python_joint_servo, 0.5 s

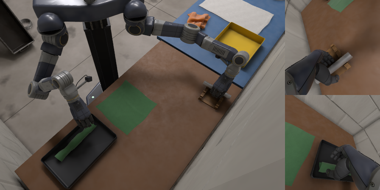R joints 37 55 -54 112 43 -98 24, 484 -125 966, 0 0 -100, 94 34 0, 42, tips 15 18 124, 21 75 125, 4 75 125, -12 75 121, -28 77 109. L joints 69 81 -69 34 91 -96 -91, 436 601 899, -15 19 -97, -54 80 24, 47, tips 15 -16 124, 21 -78 125, 4 -78 125, -13 -78 122, -28 -80 109. Torso joints 533. Base. Camera 958 33 1910, -49 12 -86, 23 97 0
right.servo_j([0.642, 0.953, -0.949, 1.955, 0.743, -1.714, 0.428])
right.gripper.move(0.042)
right.move_thumb(0.015, 0.018, 0.124)
right.move_index(0.021, 0.075, 0.125)
right.move_middle(0.004, 0.075, 0.125)
right.move_ring(-0.012, 0.075, 0.121)
right.move_little(-0.028, 0.077, 0.109)
left.servo_j([1.206, 1.417, -1.204, 0.590, 1.584, -1.676, -1.590])
left.gripper.move(0.047)
left.move_thumb(0.015, -0.016, 0.124)
left.move_index(0.021, -0.078, 0.125)
left.move_middle(0.004, -0.078, 0.125)
left.move_ring(-0.013, -0.078, 0.122)
left.move_little(-0.028, -0.080, 0.109)
torso.move(0.533)
base.move(0.000, 0.000, 0.000)

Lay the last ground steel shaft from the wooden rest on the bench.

right.move_index(0.021, 0.076, 0.125)
right.move_ring(-0.012, 0.075, 0.122)
right.move_little(-0.027, 0.077, 0.109)
left.servo_j([1.208, 1.411, -1.204, 0.592, 1.580, -1.671, -1.593])
left.gripper.move(0.038)
left.move_thumb(0.015, -0.021, 0.124)
left.move_index(0.021, -0.073, 0.125)
left.move_middle(0.004, -0.073, 0.125)
left.move_ring(-0.013, -0.073, 0.122)
left.move_little(-0.028, -0.075, 0.109)
